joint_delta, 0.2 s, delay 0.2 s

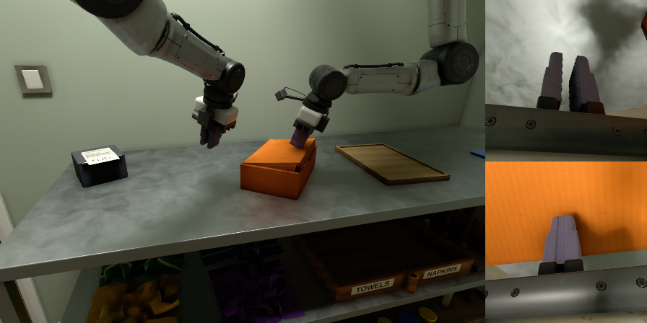R joints -16 9 -63 104 -21 -72 34, 146 59 114, 30 19 -94, 52 -85 0, 0. L joints -2 56 -61 120 4 -66 7, 238 282 136, 30 7 -95, -86 -41 -30, 12. Torso joints 698. Base. Camera -359 606 347, 76 -54 -37, -58 -81 0

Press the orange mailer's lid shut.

R507492506450507526506500 L413614546415157698675507 T502 B500500500
